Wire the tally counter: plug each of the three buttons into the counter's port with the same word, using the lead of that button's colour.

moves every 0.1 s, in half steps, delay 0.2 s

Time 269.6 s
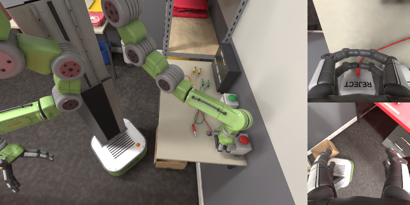C555 R380669281549579464435507424126t518426647i518574647m482574647r482426647e414623344 L587684318510599500507499600000t518507627i518496627m482491630r482508630e519615364

L507444542t500506502i500490503
L506442569m500496501r500504501
L506444595
L504454612m500501500
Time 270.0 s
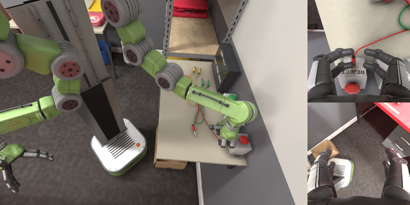C555 R379669281549579464435507425126t518426647i518574647m482574647r482426647e414623344 L589675323511599499507500600021t518519631i518482630m482481631r482519631e519615367

L503462620r500499500
L501472624
L499478625
L497484624502500501500
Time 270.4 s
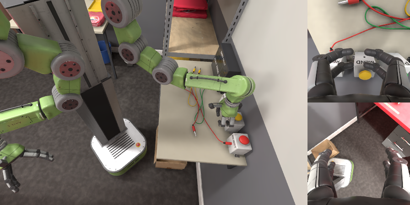C555 R380669281549579464435507424126t518426647i518574647m482574647r482426647e414623344 L590665346511599499507500600022t518519631i518481631m482481631r482519631e515617378

L496488626503502497500
L496492626503506493500
L495494623505508489500
L495498623506510485500
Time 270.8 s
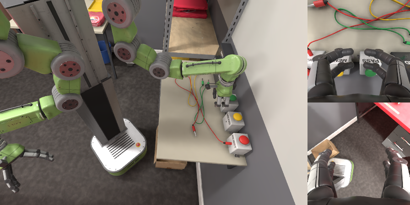C555 R380669281549579464435507424126t518426647i518574647m482574647r482426647e414623344 L590662372513599499509500600022t518519631i518481631m482481631r482519631e511619388

L495502623508510481500
L495508623508512481500
L499514620509512482500
L502520613509510482500
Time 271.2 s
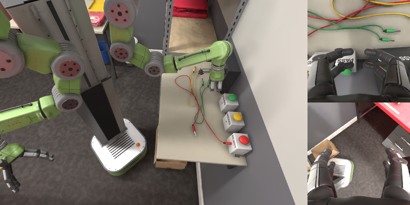C555 R380669281549579464435507424126t518426647i518574647m482574647r482426647e414623344 L590662397524597501516495599022t518519631i518481631m482481631r482519631e503625397

L503528598509508484500
L507532574508506486500
L509532542505504489500
L508526518
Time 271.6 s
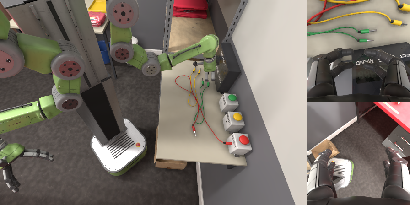C555 R380669281549579464435507424126t518426647i518574647m482574647r482426647e414623344 L592667420535594503522488597022t518519631i518481631m482481631r482519631e498630403

L507518505
L504508500503500499500
hold
hold
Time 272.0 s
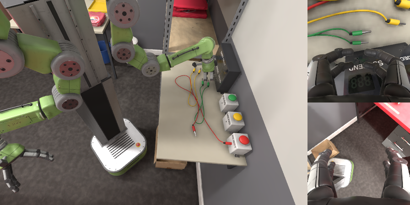C555 R380669281549579464435507424126t518426647i518574647m482574647r482426647e414623344 L594672424538592504523486596022t518519631i518481631m482481631r482519631e497632404

hold
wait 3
L501498498
hold
hold
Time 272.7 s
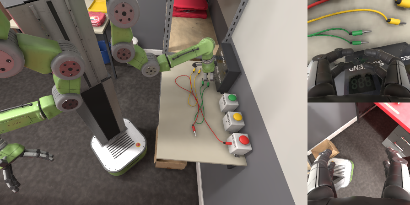C555 R380669281549579464435507424126t518426647i518574647m482574647r482426647e414623344 L594672423538592505523485596022t518519631i518481631m482481631r482519631e497632404

hold
L500510500497500507500t500502500i500498500m500498500r500502500
L504522502496500516500
L508538501494500526500
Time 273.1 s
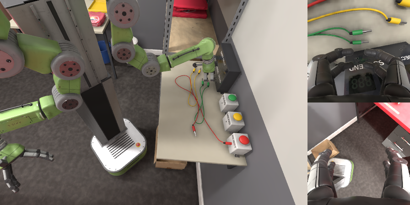C555 R380669281549579464435507424126t518426647i518574647m482574647r482426647e414623344 L594672423538592505523486596022t518519631i518481631m482481631r482519631e497632404

L513550501493500532500
L511556500495500535500
L509552499494498530500
L503540499496498520500
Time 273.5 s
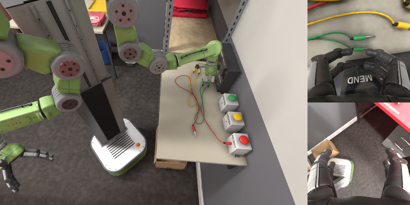C555 R380669281549579464435507424126t518426647i518574647m482574647r482426647e414623344 L596682423519598501525494597026t518521631i518479631m482479631r482521631e507628406

L497526501499498513500
L496518500
L496514500
L498508499
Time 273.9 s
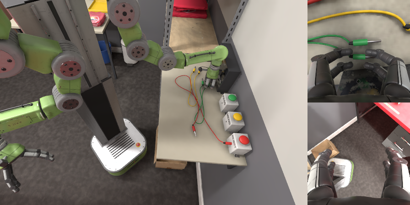C555 R380669281549579464435507424126t518426647i518574647m482574647r482426647e414623344 L596690423505600499524500597026t518521631i518479631m482479631r482521631e517624408

L497502501
L488498502
L478498502
L467498502
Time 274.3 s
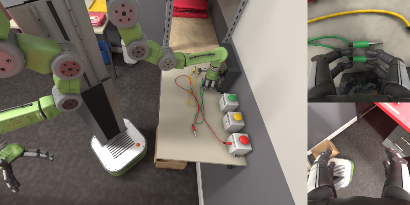C555 R380669281549579464435507424126t518426647i518574647m482574647r482426647e414623344 L596692423505600499524500597026t518521631i518479631m482479631r482521631e518624408

L461498501
L462498502
L471498501
L484500502
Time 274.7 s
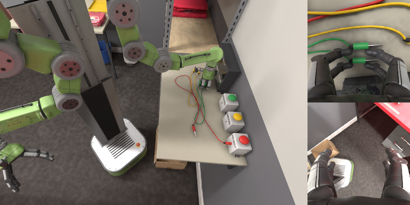C555 R380669281549579464435507425126t518426647i518574647m482574647r482426647e414623344 L590692424506600499524499597026t518521631i518479631m482479631r482521631e512627407

hold
hold
hold
hold
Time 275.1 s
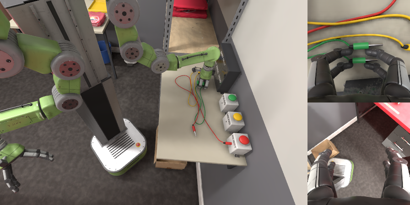C555 R380669281549579464435507424126t518426647i518574647m482574647r482426647e414623344 L587692424506600499524500597026t518521631i518479631m482479631r482521631e509628407

hold
L498490499
L498482499
L497472497
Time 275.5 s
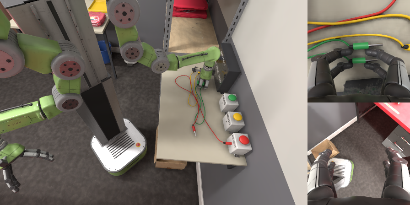C555 R380669281549579464435507424126t518426647i518574647m482574647r482426647e414623344 L587692424505600499524500597026t518521631i518479631m482479631r482521631e509628407

L496466494t500499500m500501500r500499500
L497460490502490496500t500496498i500504498m500504498r500496498
L500460489503476493500t500498500i500502500m500502500r500498500
L499470493503462488500t500498499i500503499m500503499r500497499
